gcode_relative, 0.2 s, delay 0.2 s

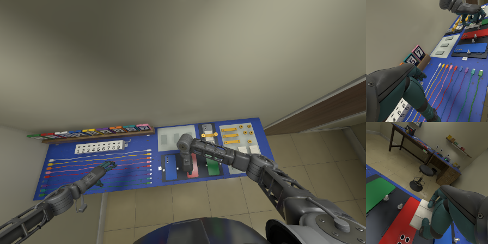R 237 -48 84, 0 -1 -100, -100 8 0, 18, tips 17 24 107, 18 68 107, 6 45 63, -10 43 56. L 251 414 155, 0 0 -100, -82 57 0, 96, tips 15 12 123, 21 -106 124, 4 -106 125, -13 -107 122. Base. Head -9 69. Camera 215 -8 908, 36 -5 -93, -15 -99 0

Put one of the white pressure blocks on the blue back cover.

T1 G91 G1 X-3.0 Y39.6 Z-5.3 A0.0 B0.1 C0.9 S2.6
